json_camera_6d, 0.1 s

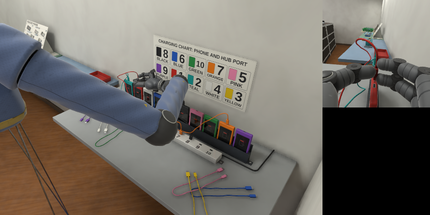R -138 -169 1392, -74 -25 62, 66 -43 61, 0, tips 0 -12 158, 15 10 159, -15 11 160. Base. Camera 1661, 1 -84 -54
{"arm": {"position": [-0.138, -0.169, 1.392], "rotation": [-0.112, -0.867, -0.486, 0.664, -0.430, 0.613], "gripper": 0.000, "thumb": [0.000, -0.012, 0.158], "index": [0.015, 0.010, 0.159], "middle": [-0.015, 0.011, 0.160]}, "base": [0.000, 0.000, 0.000]}

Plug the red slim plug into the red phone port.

{"arm": {"position": [-0.137, -0.163, 1.395], "rotation": [-0.119, -0.868, -0.482, 0.648, -0.436, 0.625], "gripper": 0.000, "thumb": [0.000, -0.003, 0.153], "index": [0.015, 0.002, 0.155], "middle": [-0.015, 0.002, 0.155]}, "base": [0.000, 0.000, 0.000]}
